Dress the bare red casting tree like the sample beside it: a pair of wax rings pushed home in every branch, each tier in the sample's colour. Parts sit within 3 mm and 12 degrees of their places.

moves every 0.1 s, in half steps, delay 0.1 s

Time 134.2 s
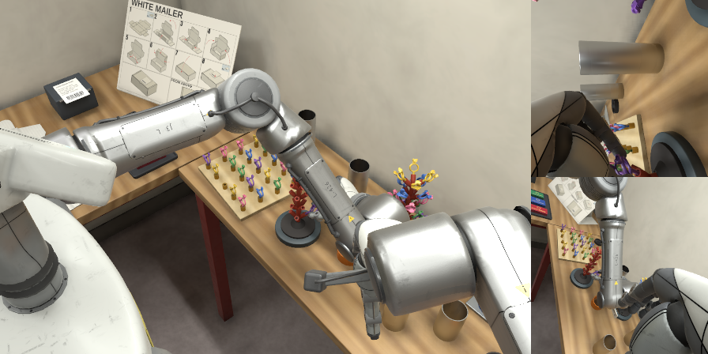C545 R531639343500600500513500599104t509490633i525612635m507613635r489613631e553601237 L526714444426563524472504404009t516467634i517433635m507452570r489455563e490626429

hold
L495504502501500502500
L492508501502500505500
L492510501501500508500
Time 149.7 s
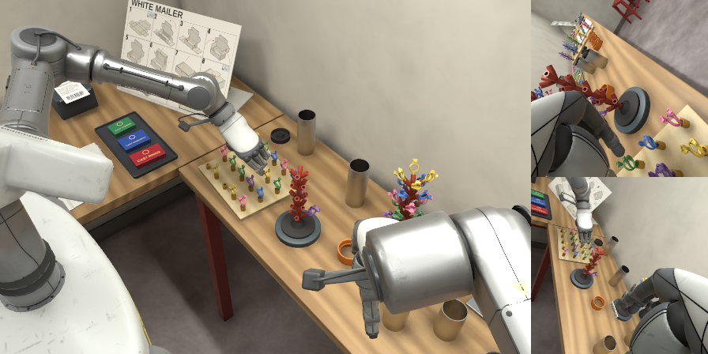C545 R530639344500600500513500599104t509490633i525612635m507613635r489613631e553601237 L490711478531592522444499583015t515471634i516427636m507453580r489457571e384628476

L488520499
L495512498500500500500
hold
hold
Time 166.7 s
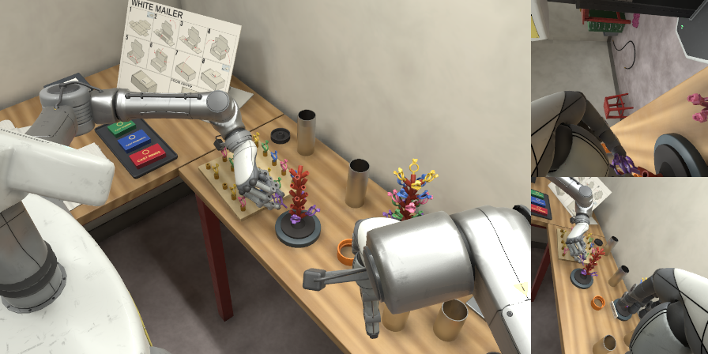C545 R530639344500600500513500599104t509490633i525612635m507613635r489613631e553601237 L505712449575564480526499596009t516467634i516432635m507451569r489455562e392660473

hold
hold
L502500499496502500500
L506504499494502501500
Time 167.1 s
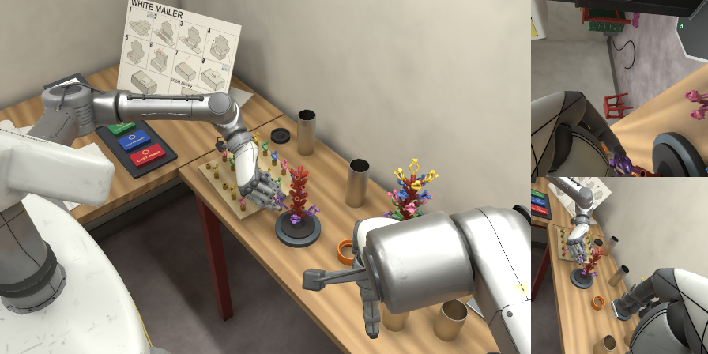C545 R530639344500600500513500599104t509490633i525612635m507613635r489613631e553601237 L505712449575564480526499597009t516467634i516432635m507451569r489455562e392660473

L507508497
L507510497
hold
Lt500493498
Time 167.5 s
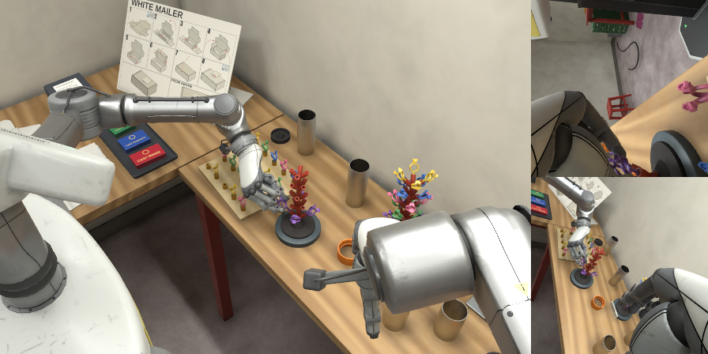C545 R531639344500600500513500599104t509490633i525612635m507613635r489613631e553601237 L507714449574563478527502596009t516467634i516432635m507451569r489455562e395662473

Lt500493498
Lt500493498
L500500500t500493498
L502504499499500498500t500493498
L505508498498500496500t500493499
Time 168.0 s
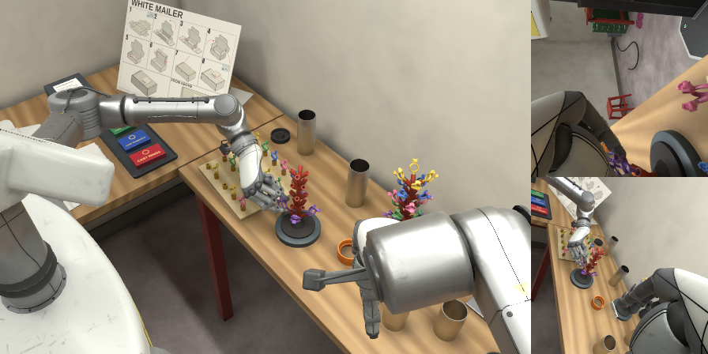C545 R530639344500600500513500599104t509490633i525612635m507613635r489613631e553601237 L507714449574563478527502596009t516467634i516432635m507451569r489455562e395663473

L505510498498500495500t500493499
L503508497499500494500t500493498
L501504497500500496500t500492498
Lt500493498
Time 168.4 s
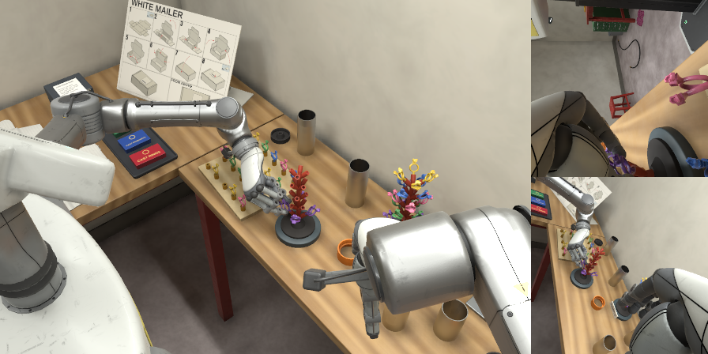C545 R531639344500600500513500599104t509490633i525612635m507613635r489613631e553601237 L508716449576560477527502596009t516467634i517432635m507451569r489455562e395665472

Lt500493498
L499500498t500493498
Lt500495499i501505499
Lt500498500i500502500
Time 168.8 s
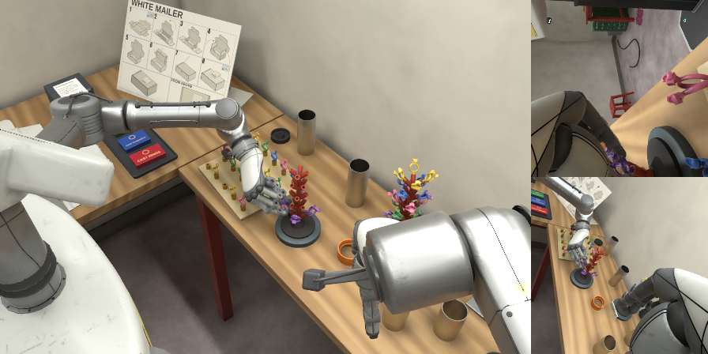C545 R530639344500600500513500599104t509490633i525612635m507613635r489613631e553601237 L508717449577560477527502596009t516467634i516432635m507451569r489455562e395666472

Lt500501500i500499500
hold
Lt500501500i500499500
Lt500501500i500499500
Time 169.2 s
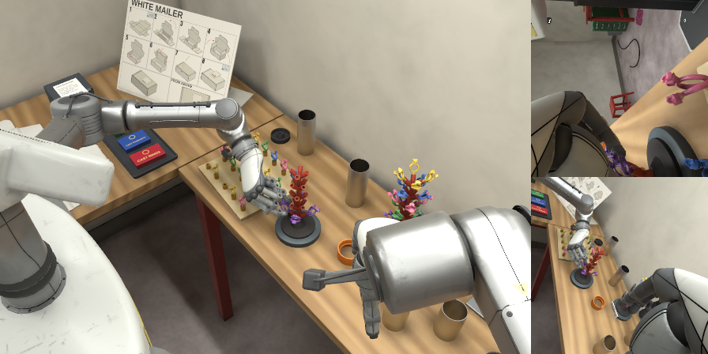C545 R530639344500600500513500599104t509490633i525612635m507613635r489613631e553602237 L508717449577560477527502596011t515468634i517431636m507451569r489455562e395666472

Lt500502500i500498500
hold
L497496499m500500502r500501503
L487486501r500501506
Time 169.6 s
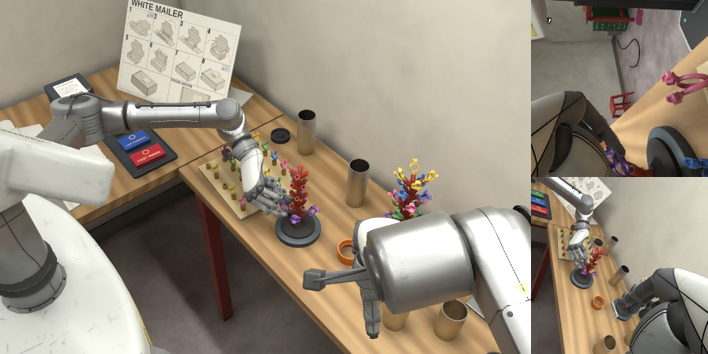C545 R530639344500600500513500599104t509490633i525612635m507613635r489613631e553601237 L508717449577560477527502596014t515470634i517429636m507451570r489455562e395666472

L476472504m500502505r500501506
L465458511499492503500m500501504r500501505e464462507
L458452518501484506500r500501504
L452462530501470513500m500500502
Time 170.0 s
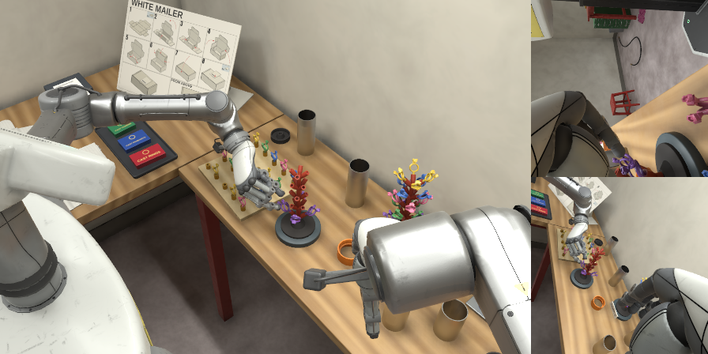C545 R530639344500600500513500599104t509490633i525612635m507613635r489613631e553601237 L503710451577561481523502597014t515470634i517428636m507453574r489456569e390661473

L452476541501456517500m500500502
L455488552502448519500m500500502
L457498560502448519500m500500502e450434496
L460504568501450517500m500500502e465440496
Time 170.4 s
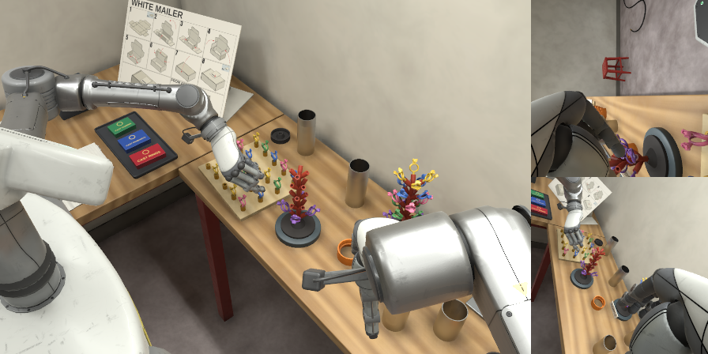C545 R530639344500600500513500599104t509490633i525612635m507613635r489613631e553601237 L493706462570571506490502599014t515470634i517428636m507453577r489457571e376648473

L463508571503452516500m500500502
L466512572504456514500m500500502
L471514567503462512500m500500502
L476518559502470510500
